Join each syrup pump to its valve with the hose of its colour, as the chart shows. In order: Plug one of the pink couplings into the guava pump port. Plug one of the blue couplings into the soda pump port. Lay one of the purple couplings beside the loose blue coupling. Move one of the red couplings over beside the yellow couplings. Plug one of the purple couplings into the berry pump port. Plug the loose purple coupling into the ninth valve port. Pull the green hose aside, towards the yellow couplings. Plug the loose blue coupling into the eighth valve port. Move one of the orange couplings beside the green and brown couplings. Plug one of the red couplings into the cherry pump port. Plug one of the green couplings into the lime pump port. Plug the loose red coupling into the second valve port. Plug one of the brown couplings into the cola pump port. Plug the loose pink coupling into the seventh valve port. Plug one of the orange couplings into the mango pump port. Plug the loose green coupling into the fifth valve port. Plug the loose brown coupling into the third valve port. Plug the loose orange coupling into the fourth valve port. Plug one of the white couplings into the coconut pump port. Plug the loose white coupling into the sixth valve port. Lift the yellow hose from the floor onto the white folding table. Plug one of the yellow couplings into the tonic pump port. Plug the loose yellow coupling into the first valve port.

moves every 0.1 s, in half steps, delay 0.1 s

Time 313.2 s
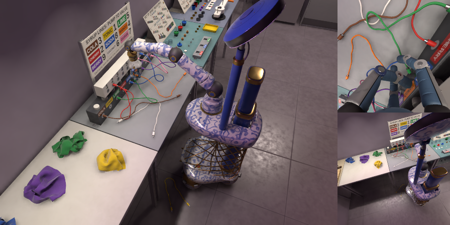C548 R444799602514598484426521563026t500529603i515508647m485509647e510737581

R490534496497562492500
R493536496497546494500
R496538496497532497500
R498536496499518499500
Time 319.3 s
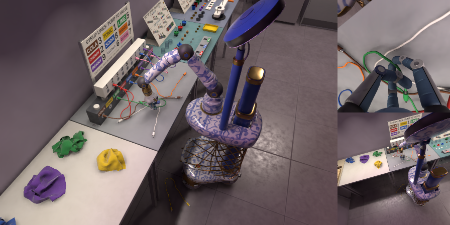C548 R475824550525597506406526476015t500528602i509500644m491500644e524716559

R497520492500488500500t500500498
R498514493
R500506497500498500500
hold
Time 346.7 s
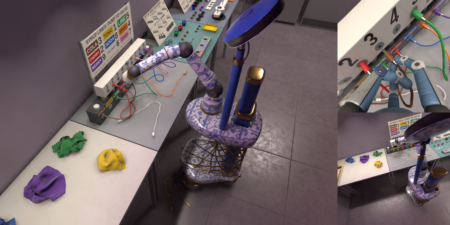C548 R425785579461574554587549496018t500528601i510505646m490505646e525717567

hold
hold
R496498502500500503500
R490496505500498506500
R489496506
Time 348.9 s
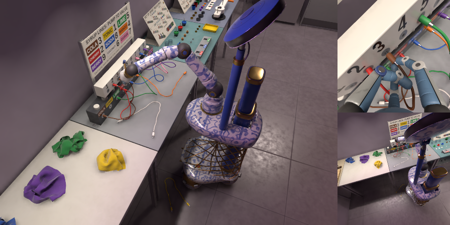C548 R419784581459573554586551497021t500528601i509509647m490508646e522719568

R478496509
R474496511
R474498511i492491495m509493495
R474498511t500500499i492490495
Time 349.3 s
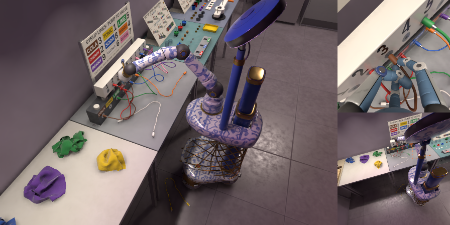C548 R416783582459574554586550496026t500528601i508515647m489514647e519722568

R476500514m509490495
R478500512
R481498512t500500501
R481498512
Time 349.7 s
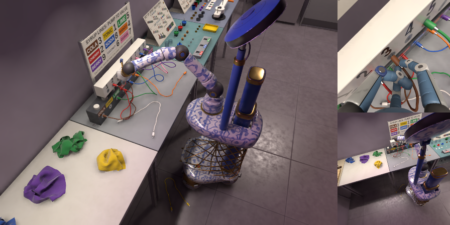C548 R415782582460574554587550496032t500528600i508520647m489519647e518723568

R482498513
R486500512
R499506507
R513514504e514488508
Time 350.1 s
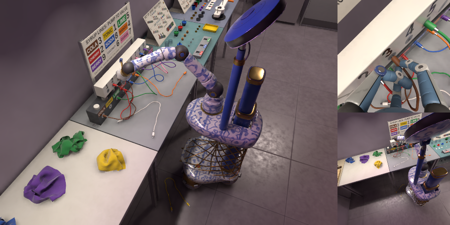C548 R415782582460574554587550496033t500528601i507520647m488520647e519722568

R518516501
R515512498t500500502i493492496m510493496
R510506498i492498497m509499497
Ri492500497m508501497
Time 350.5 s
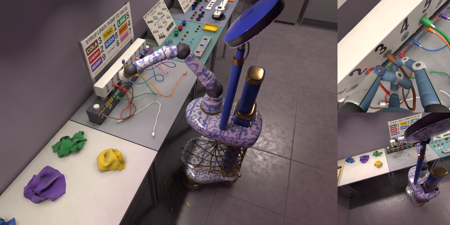C548 R418784582459573554586551497020t500528601i508508646m489508646e521720568

Rm507502497
hold
R500498500
R493494502
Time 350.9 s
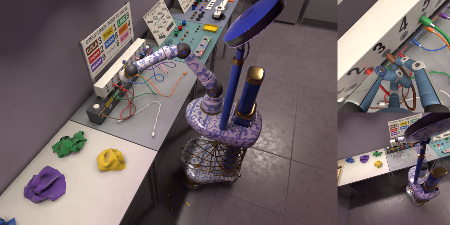C548 R419784582458573554586551497020t500528603i508508646m489508646e521720568

R487492502
R490494502
Rt500500498
Ri493495496
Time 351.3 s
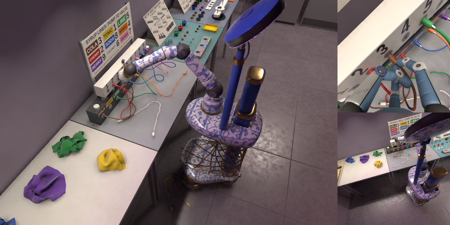C548 R418783582459573554586551497023t500528603i508512646m489512647e520721568

Rt500500499
Rt500500501
hold
R494500503
R489500506
R483500506
R479500508
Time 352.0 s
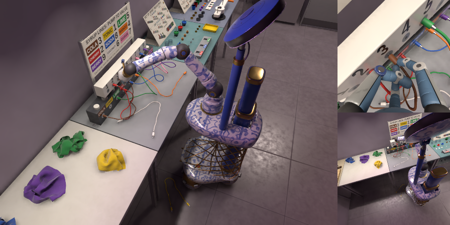C548 R417783582459573554586551497025t500528602i508514647m489514647e520721568

R478500509
R483500509t500500499
Ri493488495m507491496
Rt500500501i493489495m508492496
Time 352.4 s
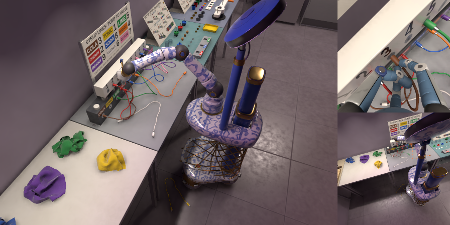C548 R415782582460574554586550496031t500528602i508518647m489518647e518723568

Rt500500501i493489496
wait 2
R497506506
R502510504
R493508507
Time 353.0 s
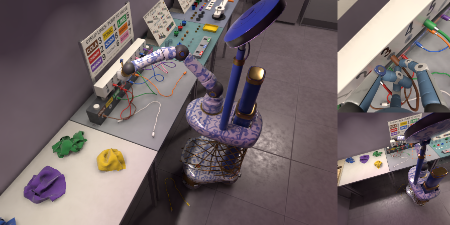C548 R416783582459574554586550497029t500528602i508517647m489517646e519722568

R483502509
R481500509
Ri493489496m508492496
Ri493489496m508492496
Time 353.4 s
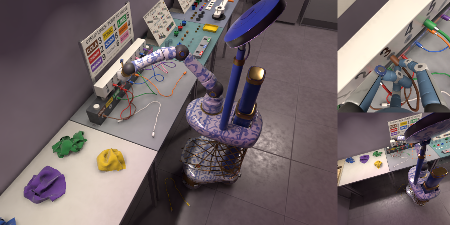C548 R415783583459574554586550496031t500528602i508518647m489518647e518723568

Ri493491496
Rm508494496
hold
R493502504
R503504503
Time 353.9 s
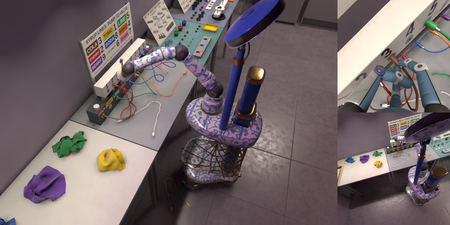C548 R415783583459574554586550497029t500528602i508517647m489517646e518723568

R515506498
R521508495
R521506495i493497497m507500497
R514504497i494501498m505503499
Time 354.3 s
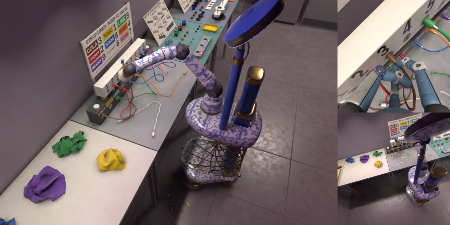C548 R417784582458573554586551497020t500528602i507510646m490510645e520721568

Ri493503498m504504499
R503500500m506503499
Rt500500499i492502498m507501498
Ri507504500m494503500
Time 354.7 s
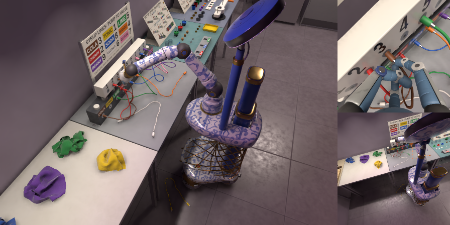C548 R419784582458573554586551497019t500528602i506509645m491509645e521720568

Ri508504500m492505499
Rt500500501i508504500
Ri507501500m496501500
Ri503498501m499497502
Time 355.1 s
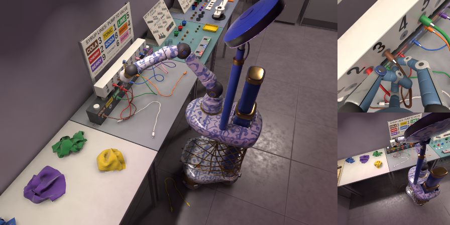C548 R419785582458573554586551497028t500528602i512512645m484513644e522720568

Rm501496502
Rt500500498i500498501
Ri500498501
Rm501499500
hold
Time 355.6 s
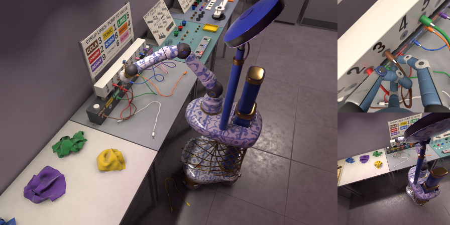C548 R419784582459573554586551497026t500528601i515509647m485509646e522720568

Rt500500501
hold
Rt500500502
Rt500500501
R503494497
R507486493
R518476487500502500500
R531468485500504500500
